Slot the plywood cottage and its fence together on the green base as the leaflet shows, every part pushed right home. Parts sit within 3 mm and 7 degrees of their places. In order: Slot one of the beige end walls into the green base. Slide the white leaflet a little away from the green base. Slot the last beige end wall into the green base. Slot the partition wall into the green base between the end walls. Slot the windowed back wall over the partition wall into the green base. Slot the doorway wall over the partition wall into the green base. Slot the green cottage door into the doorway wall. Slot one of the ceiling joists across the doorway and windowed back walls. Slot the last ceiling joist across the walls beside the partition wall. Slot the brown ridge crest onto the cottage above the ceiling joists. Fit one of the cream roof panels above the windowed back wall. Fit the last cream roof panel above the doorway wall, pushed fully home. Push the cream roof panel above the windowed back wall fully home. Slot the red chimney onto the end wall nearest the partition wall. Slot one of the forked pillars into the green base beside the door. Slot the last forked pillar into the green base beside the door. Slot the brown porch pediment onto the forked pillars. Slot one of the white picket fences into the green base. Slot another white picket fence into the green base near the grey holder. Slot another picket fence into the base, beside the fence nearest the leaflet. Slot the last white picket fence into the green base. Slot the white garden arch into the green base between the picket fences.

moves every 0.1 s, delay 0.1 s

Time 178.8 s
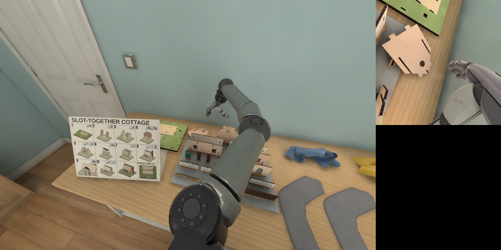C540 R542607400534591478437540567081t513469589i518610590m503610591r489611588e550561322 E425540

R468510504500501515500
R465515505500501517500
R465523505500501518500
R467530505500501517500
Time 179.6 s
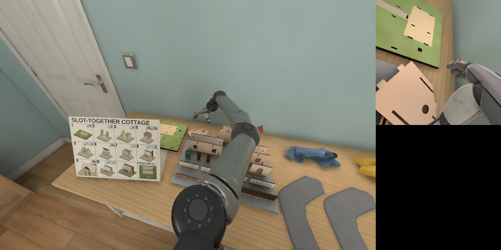C540 R521621403500597477429516568081t513469589i518610590m503610591r489611588e547572325 E425540

R496524500501500504500
R498519499
R499511499
hold
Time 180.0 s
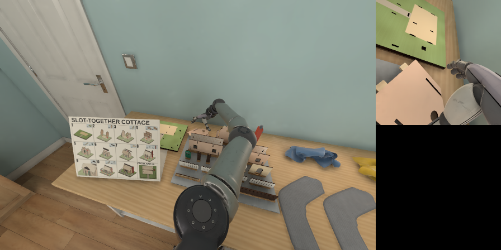C540 R519631403494597477428512568081t513469589i518610590m503610591r489611588e546576326 E425540

R499501499500500500500
hold
hold
hold
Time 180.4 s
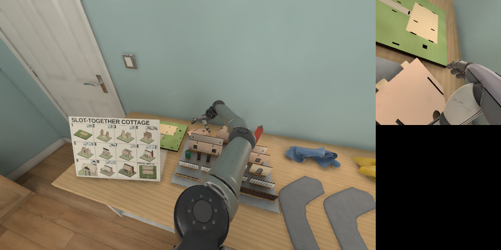C540 R519632403494597478428511569081t513469589i518610590m503610591r489611588e546577326 E425540

R500500499
R500502500
R500504501
R500505501500500501500
R500506501
